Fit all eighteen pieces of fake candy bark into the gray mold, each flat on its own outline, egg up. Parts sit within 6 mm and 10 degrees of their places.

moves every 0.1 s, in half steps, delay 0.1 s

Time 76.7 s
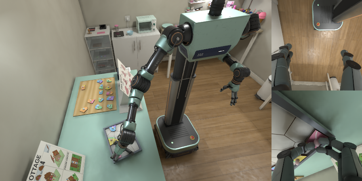C544 R460727334460592498462482409004t500487630i512512632m488506630e503643406 L673713435497600500485500599126t500575645i512426647m488426647e663644513

R501500502i500497498
Rt500501500i500499500
R501500502t500499500i500501500m500501500
Rt500497500i500502500m500503500
Rt500496500i500504500m500504500
Rt500495500i500505500m500505500
Rt500490500i500511500m500513500
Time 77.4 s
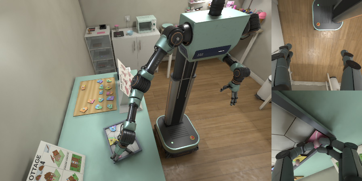C544 R460728334461592498462482409008t500485630i512513631m488508630e503643406 L673713435497600500485500599126t500575645i512426647m488426647e663644513

Rt500490500i500511499
Rt500490500i500505499
Rt500493501i500500499
Ri500498500
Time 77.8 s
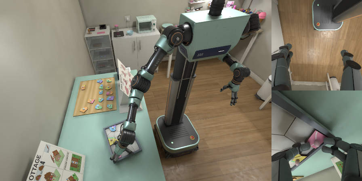C544 R460728334461592498462482409029t500476628i512523630m488520630e503643406 L673713435497600500485500599126t500575645i512426647m488426647e663644513

hold
R501494502
R501480502t500500501
R499464503t500505500i500499500m500499500
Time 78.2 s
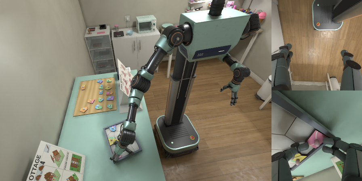C544 R460727334461592498462482409031t500473629i512522630m488521630e503643406 L673713435497600500485500599126t500575645i512426647m488426647e663644513

R490460513t500507498i500498499m500498499
R481464526499502498500t500504500i500499500m500501500
R464478547500502496500t500502500i500499500m500499500
R451490561501502493500t500500501i500500501m500501501
